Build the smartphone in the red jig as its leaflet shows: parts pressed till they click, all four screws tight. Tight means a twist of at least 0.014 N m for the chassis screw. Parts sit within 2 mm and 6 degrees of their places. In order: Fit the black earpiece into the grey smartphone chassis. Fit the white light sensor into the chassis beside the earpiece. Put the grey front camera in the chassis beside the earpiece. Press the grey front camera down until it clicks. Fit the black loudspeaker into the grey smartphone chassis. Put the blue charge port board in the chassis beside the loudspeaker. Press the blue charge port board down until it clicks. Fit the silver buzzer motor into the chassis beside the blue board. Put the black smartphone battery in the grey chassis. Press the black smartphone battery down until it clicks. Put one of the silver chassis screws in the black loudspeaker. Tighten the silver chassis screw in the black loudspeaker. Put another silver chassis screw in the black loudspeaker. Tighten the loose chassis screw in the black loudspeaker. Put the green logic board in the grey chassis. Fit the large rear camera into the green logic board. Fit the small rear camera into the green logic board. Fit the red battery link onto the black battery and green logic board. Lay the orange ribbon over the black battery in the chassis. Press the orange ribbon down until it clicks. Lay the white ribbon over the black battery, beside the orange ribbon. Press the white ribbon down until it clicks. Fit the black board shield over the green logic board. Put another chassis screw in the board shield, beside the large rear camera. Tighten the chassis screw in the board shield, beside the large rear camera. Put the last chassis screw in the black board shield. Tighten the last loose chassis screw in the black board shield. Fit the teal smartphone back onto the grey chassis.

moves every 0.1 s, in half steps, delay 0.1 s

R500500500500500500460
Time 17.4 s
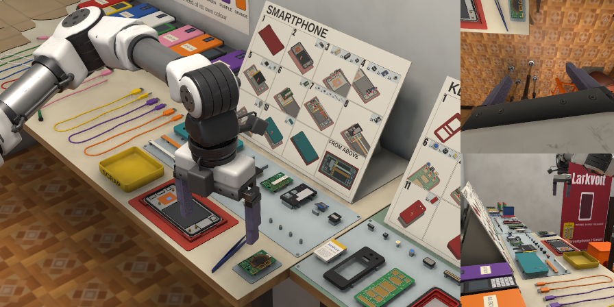C534 R485685476500600501582500443110e432640547

R500504508500496500460
R501512523500490500460
R502524545500480500460
R503536571500470500460
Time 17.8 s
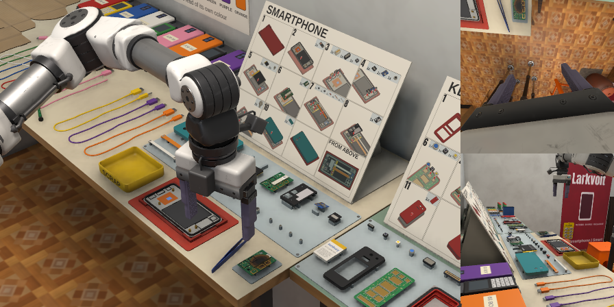C534 R485687479500600501585500447085e431640548

R504546590500462500460
R505552602500458500460
R505554605500456500460
R504554606500454500466
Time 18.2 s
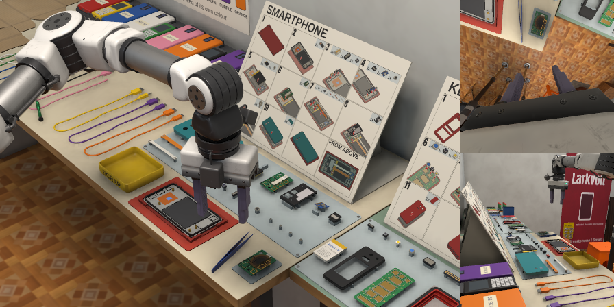C534 R486696496500600500596500471051e421644555

R504554606500454500500
R504554606503454500500
R505554605503456500500
R505554605500456500500
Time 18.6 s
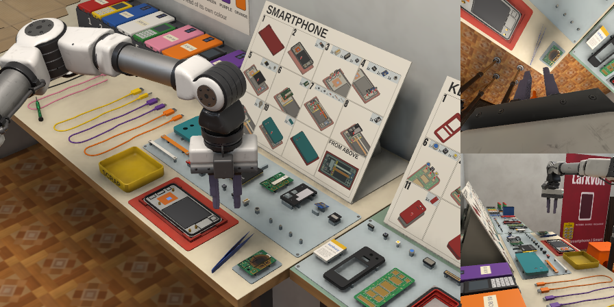C534 R487707518499600500600501503024e410650561

R504554606500454500500
R504554606500454500500
R505554605503456500500
R505554605503456500500
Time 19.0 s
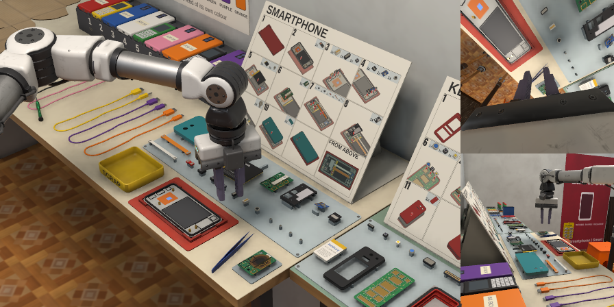C534 R488719541499600500593501537024e402656564

R505552602501456499500
R505550596501458499500
R502546572500468500500
R502538542501482501500
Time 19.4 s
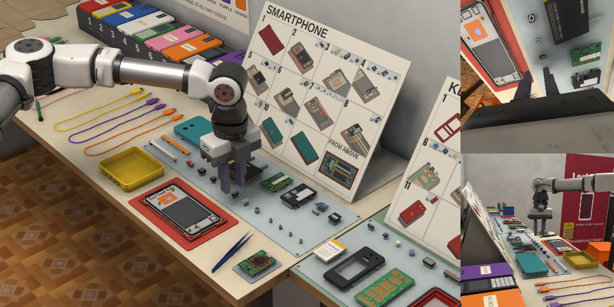C534 R489728558499600500580501560024e400660565

R499526518501492501500
R500512506501498499500
hold
hold
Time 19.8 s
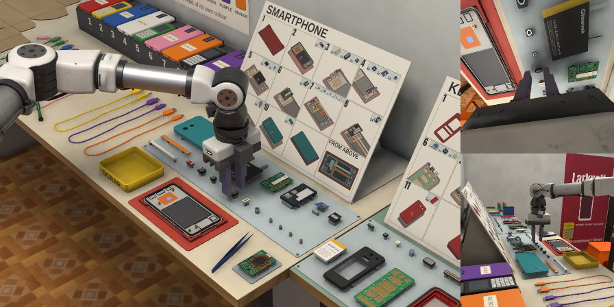C534 R489733562499600500577501564024e400663565

hold
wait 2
R507502498
R511506497499500499500
R511512497
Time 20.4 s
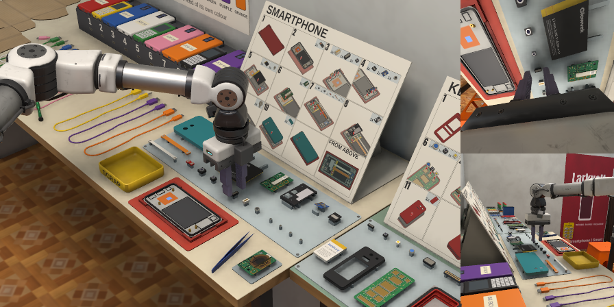C534 R490733562500600500577500564024e401663564

R504514498
R501512499
hold
R500502500
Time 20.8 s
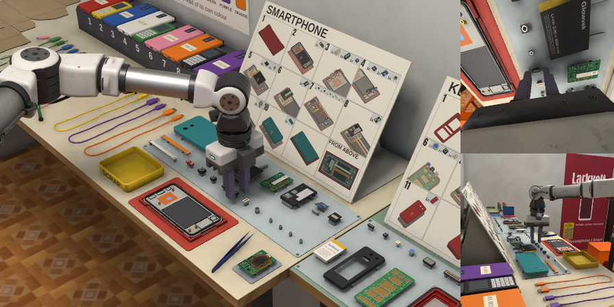C534 R491735562500600500577500564024e402665564

hold
hold
R499500501500500500475
hold
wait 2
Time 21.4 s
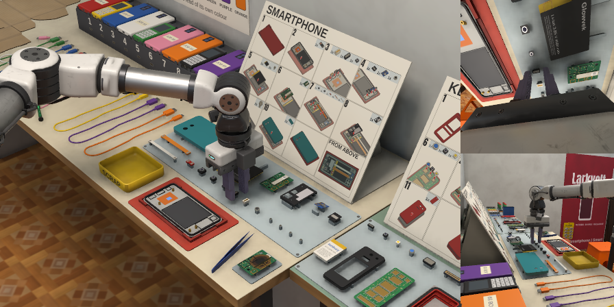C534 R491735562500600500577500564024e401665564

hold
hold
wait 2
R500488500
R494474500
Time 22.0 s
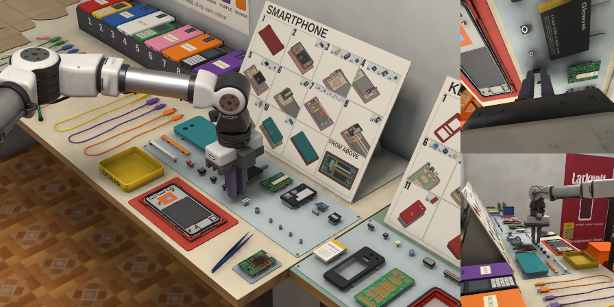C534 R491735562500600500577500564013e401664564

R470464503
R442466507e441488511
R416478510
R400492512
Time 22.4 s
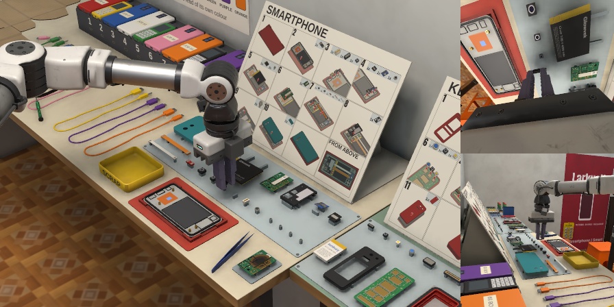C534 R483729563500600500577500564013e396662566

R392500512
R392500512
R399506510
R413512510
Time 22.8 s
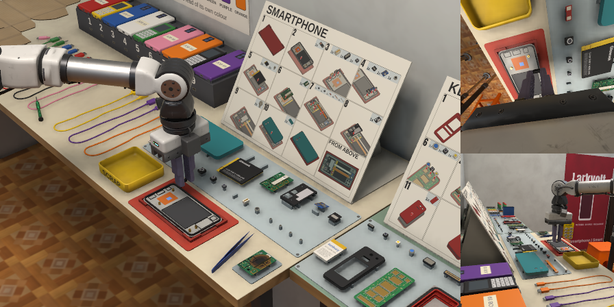C534 R462728565500600500577500564013e375660566

R444522506
R476526503
R494520500
hold
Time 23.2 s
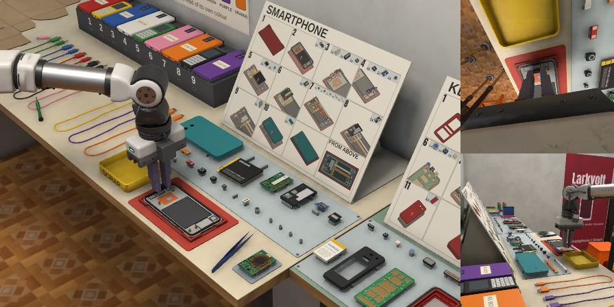C534 R452733566500600500577500564013e363661565

R500500500
hold
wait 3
R500504503501500501500
R500508503504500501500
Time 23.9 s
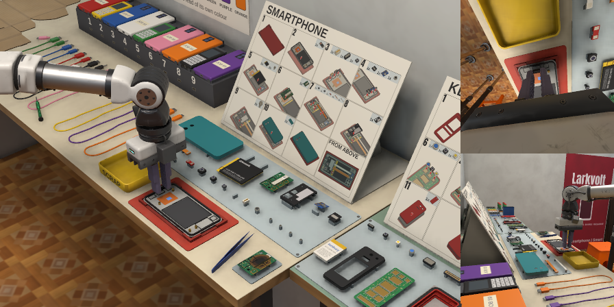C534 R452733566500600500577500564013e363662565

R501514501
R500516500
R500520500
R500518500
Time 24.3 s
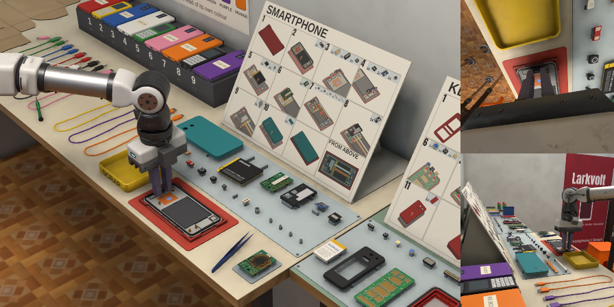C534 R452735566499600502577500564013e364662565

R500516500
R501516501
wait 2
R501508501500500500510
R501502501500500500505
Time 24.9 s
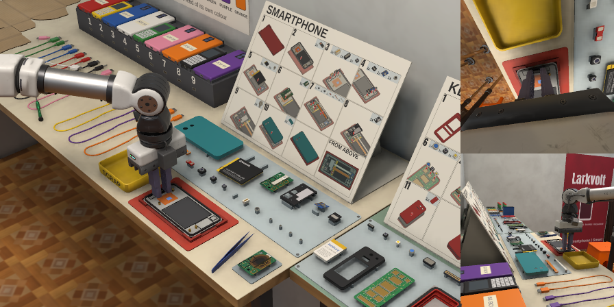C534 R452736566499600502577500564013e364663565

hold
hold
hold
R500500500
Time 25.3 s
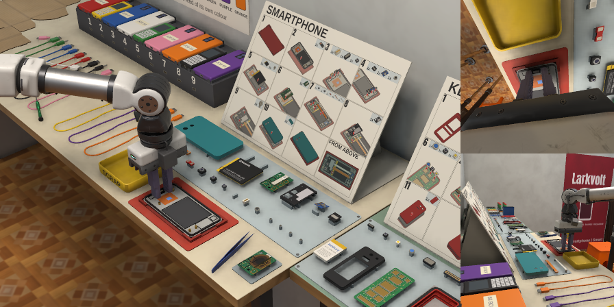C534 R452736566499600502577500564018e364663565

R500498500
R500492500
R500478500
R500470500
R500476500
hold
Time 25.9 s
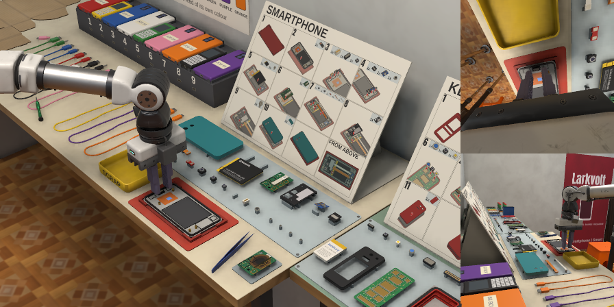C534 R452732566499600502577499564018e364661565

hold
hold
hold
R510494498499510501500
R524488495499524501500
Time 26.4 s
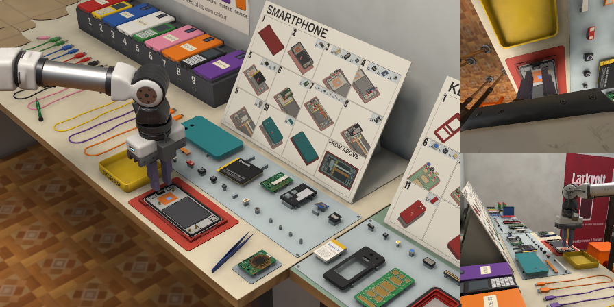C534 R452731566499600502577500564018e364660565

R552488488500554500500
R576496482500580500500
R595500478497598500500
R601500475499606501500
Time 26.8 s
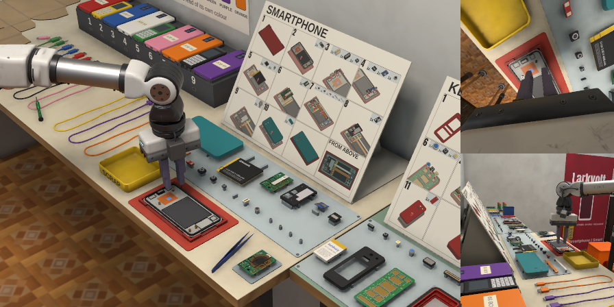C534 R464729564499600502596501527018e377659566

R604500475499610501500
R602500477500610500500
R598502478499604499500
R588504477499594499500
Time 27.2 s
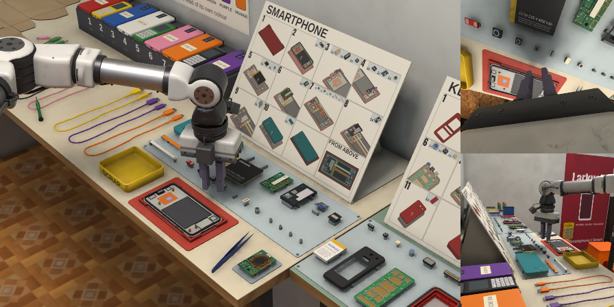C534 R482729559499600501593502463018e393660566

R560514484499564499500
R531522493500534500500
R508520500500512500500
hold
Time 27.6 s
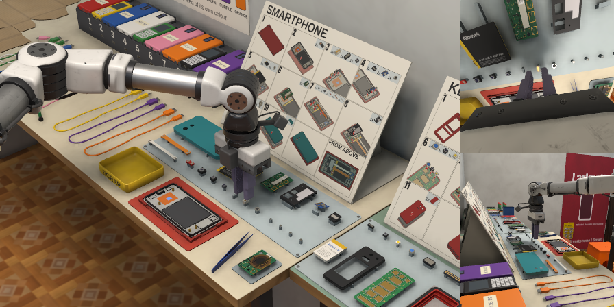C534 R495732556499600500566501425018e406662563

hold
hold
hold
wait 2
R501506499501500499500
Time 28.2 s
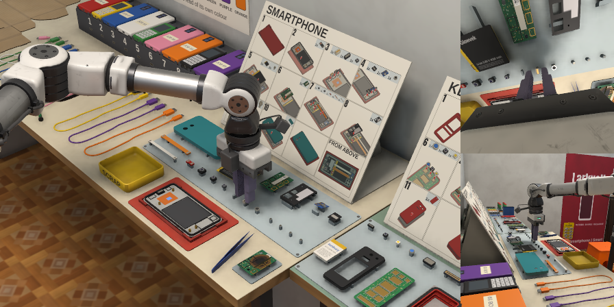C534 R495733556499600500564501423018e406663563

R501512499e500512500
R500512497e500512500
R500508500e497508500
R500502500
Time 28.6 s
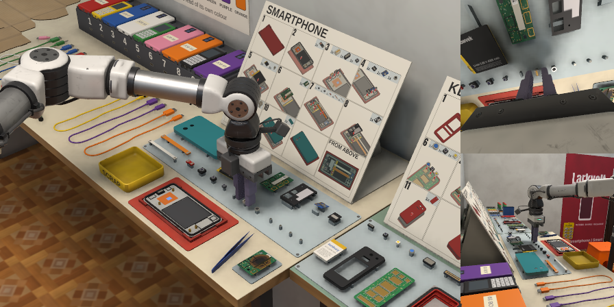C534 R495735556500600500564501423018e406664563

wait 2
R500500500500500500481
hold
R500498500
hold
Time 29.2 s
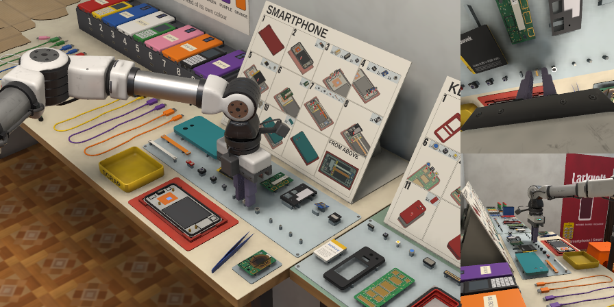C534 R495735556500600500564500423014e406665563

hold
hold
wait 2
R500488500
R496476502
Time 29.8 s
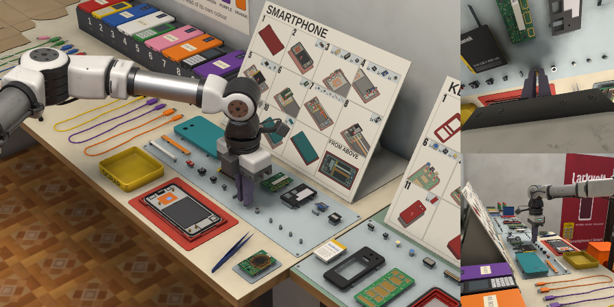C534 R495734556500600500564501423006e406664563

R472466504
R444468508
R417480514
R403492517
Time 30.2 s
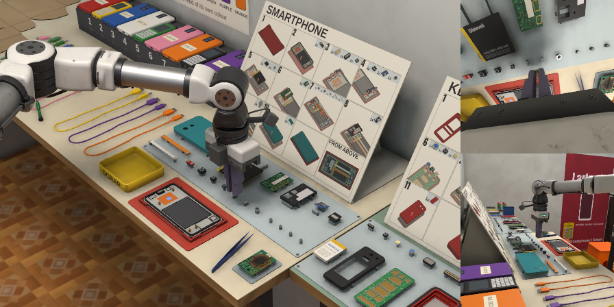C534 R488729557500600501564501423006e400661565

R396500516
R395500518
R393500516
R396502516
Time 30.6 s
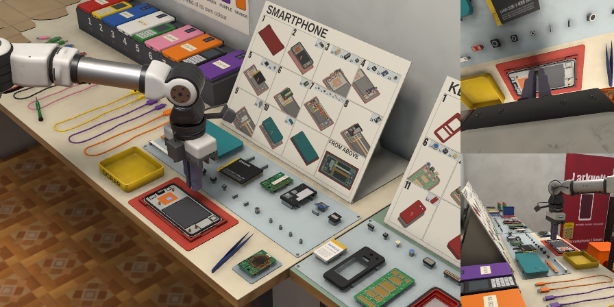C534 R467728561500600501564501423006e380659567

R403506515e402502486
R416510515e417506484
R445518510
R475524504
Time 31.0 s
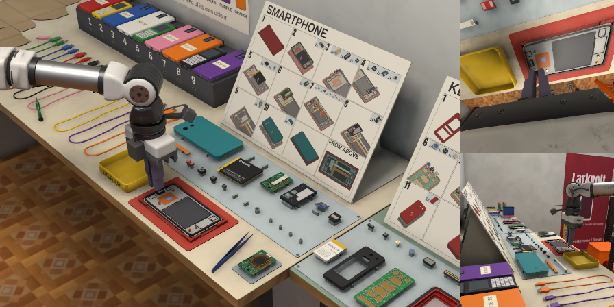C534 R449730563500600501564500424006e361659564

R496518499
R500508500
hold
hold
hold
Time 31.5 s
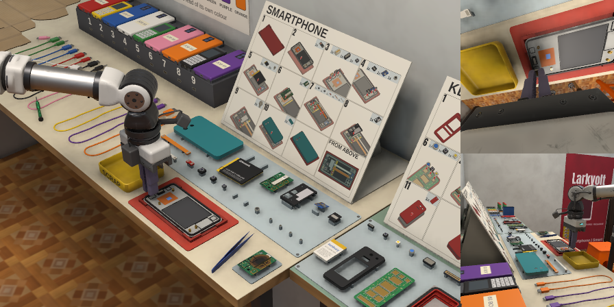C534 R447733564500600501564501423006e358661563

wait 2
R500504500
R500506500
R500512500
R500516500
R500520500
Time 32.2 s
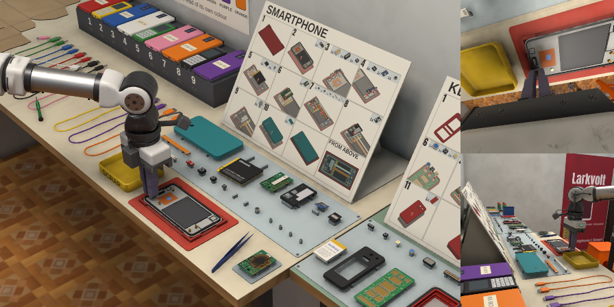C534 R447735564500600500564501423006e358662563

R500518500
R500514500
hold
hold
R500506500499500501510
